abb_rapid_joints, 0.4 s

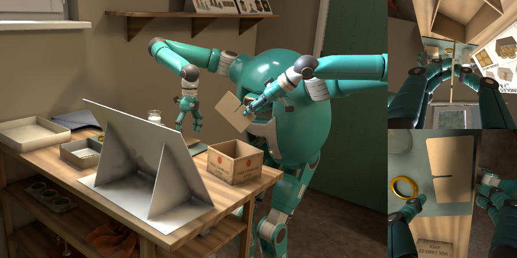R joints 111 71 -86 132 -86 77 75, 371 -153 66, 1 0 -100, -98 -17 -1, 90, tips 0 -54 146, 12 53 147, -12 53 147. L joints 89 110 -53 137 -52 43 65, 385 164 224, 25 -67 -70, 94 35 0, 0, tips 0 9 145, 12 -6 146, -12 -6 146. Torso joints 417. Base. Camera 1279 912 546, -63 -71 -32, -76 65 4
T_ROB_R: MoveAbsJ [111.2,70.5,-85.9,132.4,-86.4,76.9,75.4], vmax, fine, tool0;
T_ROB_R: g_MoveTo 89.9;
T_ROB_R: Set_thumb [0.0,-54.2,145.7];
T_ROB_R: Set_index [11.5,52.8,146.9];
T_ROB_R: Set_middle [-11.5,52.8,146.9];
T_ROB_L: MoveAbsJ [88.6,109.9,-52.9,137.5,-51.8,43.4,65.5], vmax, fine, tool0;
T_ROB_L: g_MoveTo 0.0;
T_ROB_L: Set_thumb [0.0,8.5,144.5];
T_ROB_L: Set_index [11.5,-5.9,145.9];
T_ROB_L: Set_middle [-11.5,-5.9,146.0];
Set_torso [417.0];
Set_base [0.0,0.0,0.0];

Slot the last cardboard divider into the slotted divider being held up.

T_ROB_R: MoveAbsJ [108.4,69.5,-87.4,132.1,-90.0,75.7,75.7], vmax, fine, tool0;
T_ROB_R: g_MoveTo 90.2;
T_ROB_R: Set_thumb [0.0,-54.4,145.7];
T_ROB_R: Set_index [11.5,52.6,146.8];
T_ROB_R: Set_middle [-11.5,52.5,146.8];
T_ROB_L: MoveAbsJ [88.6,109.8,-52.9,137.4,-51.7,43.4,65.2], vmax, fine, tool0;
T_ROB_L: Set_thumb [0.0,-8.4,135.5];
T_ROB_L: Set_index [11.5,7.9,139.2];
T_ROB_L: Set_middle [-11.5,7.3,139.2];
Set_base [0.0,-0.2,0.0];
